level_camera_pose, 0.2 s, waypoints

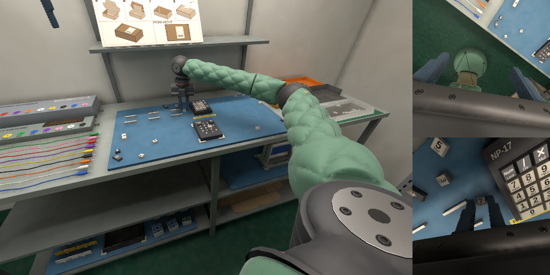R -114 423 828, 0 100 0, 100 0 0, 23. L -350 23 374, 0 100 0, 77 0 64, 110. Base. Camera 459, 0 60 80, 100 0 0
R472606457500600500600500500023 L413506344500600500577500564110 B500500500

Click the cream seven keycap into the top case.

R472608457
